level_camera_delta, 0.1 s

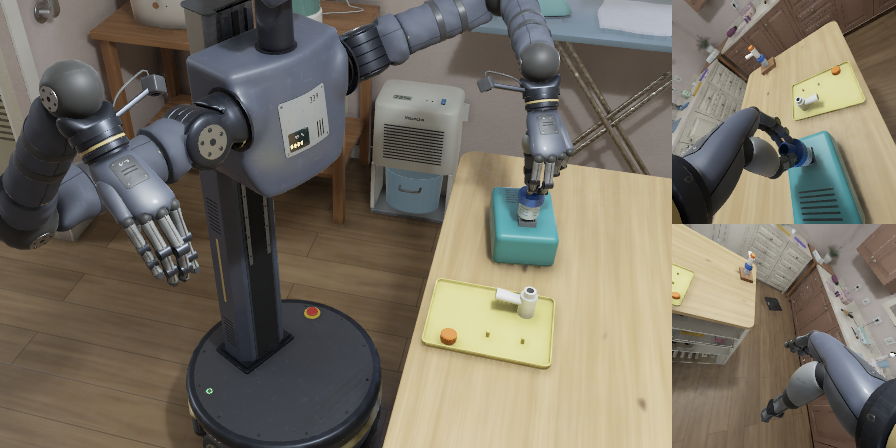R -231 616 726, 0 100 0, 73 0 -68, 96, tips 15 -12 123, 21 106 124, 4 106 125, -13 107 122, -28 104 102. L 361 801 1119, 1 100 0, -11 0 99, 15, tips 17 -31 124, 24 -60 124, 6 -62 125, -10 -42 56, -22 -42 51. Base. Camera 966, 0 62 78, 100 1 0

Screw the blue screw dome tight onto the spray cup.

R501500499500500500500 L502500498500544501485t497489497i500501500m500504498r500500500l500500500 B500500500
